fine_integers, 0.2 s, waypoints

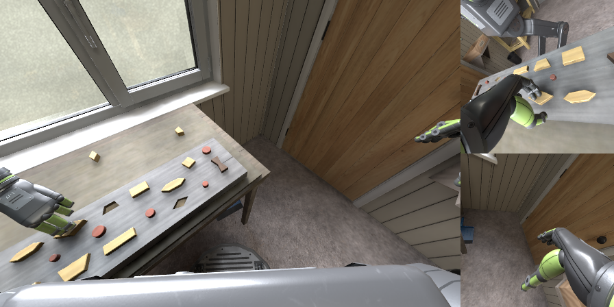R 276 -473 250, 1 1 -100, 99 -16 1, 96, tips 15 -12 123, 21 106 124, 4 106 125, -13 107 122, -28 104 102. L 225 445 81, 1 4 -100, 47 88 4, 35, tips 15 -20 124, 23 -70 123, 6 -69 123, -10 -41 65, -22 -39 59. Base. Head -2 51. Camera 91 -6 517, 63 -2 -78, -4 -100 0
27572,-47253,24998,23922,20299,200,9600,1495,-1205,12306,2111,10566,12424,395,10633,12532,-1254,10669,12162,-2814,10436,10223,22474,44523,8077,7581,30476,658,3476,1497,-1983,12403,2331,-7013,12343,591,-6905,12255,-981,-4120,6486,-2153,-3927,5928,0,0,0,-406,8931

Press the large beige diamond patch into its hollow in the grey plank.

27736,-47144,25006,23915,20297,149,9600,1492,-1200,12307,2113,10562,12425,393,10631,12533,-1256,10666,12164,-2815,10434,10224,22595,44704,6223,7523,30489,880,4163,1510,-1961,12405,2431,-7613,12543,691,-7705,12655,-982,-4028,6512,-2116,-3932,5873,21,7,-7,-406,8931
